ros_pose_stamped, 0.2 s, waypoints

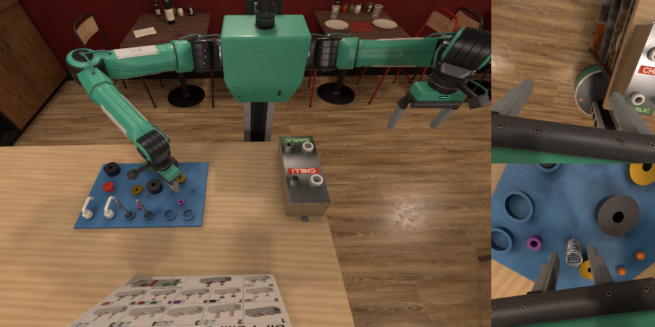R 536 -339 59, 0 0 -100, -64 -76 0, 40. L 501 400 317, 0 0 -100, 0 -100 0, 110. Base. Camera 987 -64 758, -62 -1 -79, -1 100 -1
right_pose: {position: {x: 0.5361, y: -0.3386, z: 0.0588}, orientation: {x: 0.939, y: -0.343, z: 0.000, w: 0.002}}
right_gripper: {position: 0.0399}
left_pose: {position: {x: 0.5013, y: 0.4002, z: 0.3171}, orientation: {x: -1.000, y: -0.001, z: 0.001, w: 0.000}}
left_gripper: {position: 0.1100}
base: {forward: 0.0000, left: 0.0000, turn_left: 0.000}

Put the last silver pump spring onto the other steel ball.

right_pose: {position: {x: 0.5360, y: -0.3388, z: 0.0589}, orientation: {x: 0.938, y: -0.346, z: 0.001, w: 0.003}}
right_gripper: {position: 0.0020}
left_pose: {position: {x: 0.5013, y: 0.3999, z: 0.3172}, orientation: {x: -1.000, y: -0.001, z: 0.000, w: 0.000}}
base: {forward: -0.0001, left: -0.0005, turn_left: 0.000}
